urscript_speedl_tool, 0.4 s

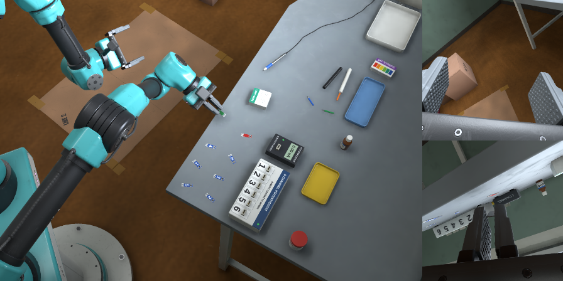R 15 1201 738, 72 55 -43, 64 -27 72, 9. L -253 1094 912, 77 15 62, 40 64 -65, 94. Camera 1244, 0 89 46, 100 0 0

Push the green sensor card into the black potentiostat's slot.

speedl(in_tool([-0.075, 0.032, 0.028, 0.16, 0.15, 1.22]), a=5) # right
rq_move(238) # right
speedl(in_tool([0.000, 0.000, 0.000, 0.00, 0.00, 0.00]), a=5) # left
rq_move(0) # left
